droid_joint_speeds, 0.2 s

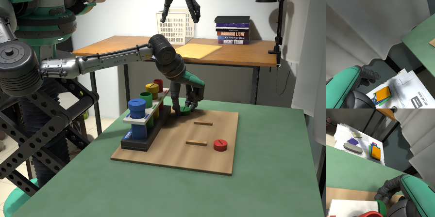R joints 59 40 -53 87 77 -63 -30, 570 -128 23, -1 -1 -100, 48 88 -1, 33, tips 15 21 125, 24 69 125, 6 70 126, -10 41 65, -21 39 59. L joints 97 56 -70 123 65 -90 63, 494 154 240, 0 0 -100, -100 0 0, 96, tips 15 12 123, 21 -106 124, 4 -106 125, -13 -107 122, -28 -104 102. Torso joints 209. Camera 736 -928 378, -25 88 -40, 96 26 -3

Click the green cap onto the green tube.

[0.00, 0.00, 0.00, 0.00, 0.00, 0.00, 0.00, 0.81, 0.000, 0.013, -0.004, -0.004, 0.004, -0.004, 0.000, 0.006, -0.003, 0.000, 0.000, 0.000, 0.000, 0.000, 0.000, 0.00, 0.00, 0.00, 0.00, 0.00, 0.00, 0.00, 0.00, 0.000, 0.000, 0.000, 0.000, 0.000, 0.000, 0.000, 0.000, 0.000, 0.000, 0.000, 0.000, 0.000, 0.000, 0.000, 0.000]
